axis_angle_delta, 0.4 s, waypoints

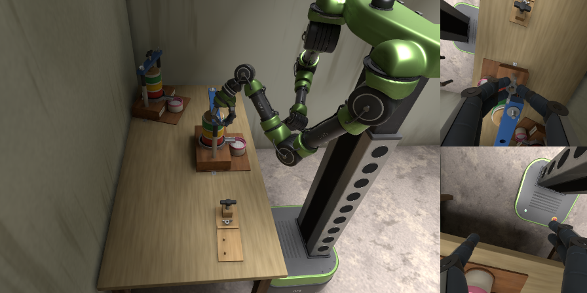R 121 -251 74, 0 0 -100, -38 93 0, 115, tips 0 -67 145, 12 65 147, -12 65 147. L 460 -112 358, 1 0 -100, 99 16 1, 10, tips 0 13 145, 12 -14 147, -12 -14 147. Base. Camera 612 874 1135, -11 -73 -68, -99 10 6

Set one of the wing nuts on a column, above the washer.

right position: 0.0 0.0 0.0; rotation: -0.17 0.95 0.24 0.2; gripper: 11.5; thumb: 0.0 0.0 0.0; index: 0.0 0.0 0.0; middle: 0.0 0.0 0.0
left position: 1.0 -9.3 1.4; rotation: 0.00 0.09 -1.00 6.9; gripper: 0.0; thumb: 0.0 -1.0 -0.3; index: 0.0 0.9 -0.3; middle: 0.0 0.7 -0.3
base: 0.0 0.0 0.0
